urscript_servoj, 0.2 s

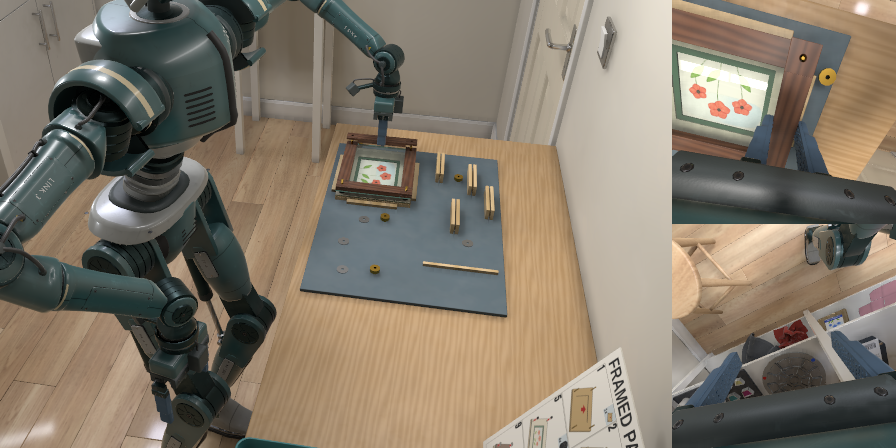R joints 71 87 -123 129 -130 54 -123, 222 -352 16, 0 -1 -100, 1 100 -1, 110. L joints 80 93 -110 101 -92 59 -161, 315 503 71, 2 -6 -100, -21 98 -7, 27. Torso joints 458. Base. Camera 702 -1020 1003, -25 75 -61, 94 34 4
servoj([1.2438, 1.5112, -2.1422, 2.2570, -2.2618, 0.9424, -2.1458]) # right
rq_move(0) # right
servoj([1.4001, 1.6252, -1.9187, 1.7666, -1.5999, 1.0350, -2.8021]) # left
rq_move(193) # left
set_torso([0.458])
set_base([0.000, 0.000, 0.0000])

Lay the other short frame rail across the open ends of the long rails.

servoj([1.3905, 1.6163, -1.9260, 1.7564, -1.5982, 1.0185, -2.8043]) # left
rq_move(253) # left
